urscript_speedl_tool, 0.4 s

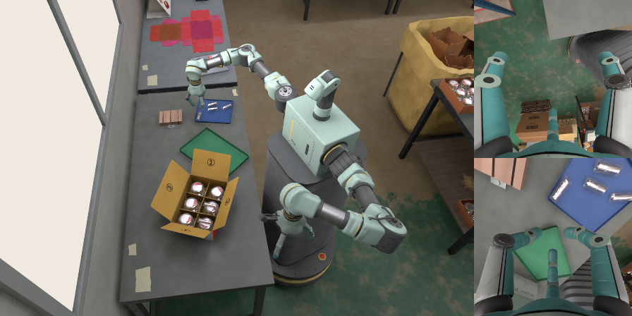R -224 1351 1457, 0 100 0, 100 0 3, 41, tips 0 -29 147, 25 14 147, -25 14 147. L 166 1104 536, 0 100 0, -45 0 89, 142, tips 0 82 147, 71 -41 147, -71 -41 147. Base. Camera 2345, 0 78 62, 100 1 0

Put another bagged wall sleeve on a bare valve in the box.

speedl(in_tool([0.115, -0.019, 0.172, -0.01, 0.00, 0.29]), a=5) # right
rq_move(181) # right
set_thumb([0.000, 0.000, 0.000]) # right
set_index([0.000, 0.000, 0.000]) # right
set_middle([0.000, 0.000, 0.000]) # right
speedl(in_tool([0.000, 0.001, 0.000, 0.01, 0.00, 0.00]), a=5) # left
rq_move(0) # left
set_thumb([0.000, 0.000, 0.000]) # left
set_index([0.000, 0.000, 0.000]) # left
set_middle([0.000, 0.000, 0.000]) # left
set_base([0.000, 0.000, 0.000])
